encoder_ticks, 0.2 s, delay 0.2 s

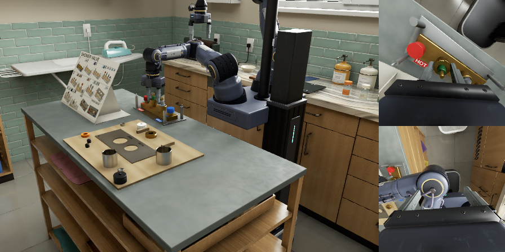R joints -50 31 0 74 -13 90 51, 371 70 346, 0 0 -100, 0 -100 0, 110. L joints -19 91 -113 116 84 92 -161, 340 403 65, 0 -1 -100, -90 -44 0, 42. Torso joints 560. Base. Camera -947 1272 563, 70 -60 -38, -65 -76 1
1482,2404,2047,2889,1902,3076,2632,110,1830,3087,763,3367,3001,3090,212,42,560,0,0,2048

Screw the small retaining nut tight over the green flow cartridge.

1482,2405,2047,2888,1902,3077,2632,110,1831,3088,761,3367,3002,3093,200,57,560,0,0,2048
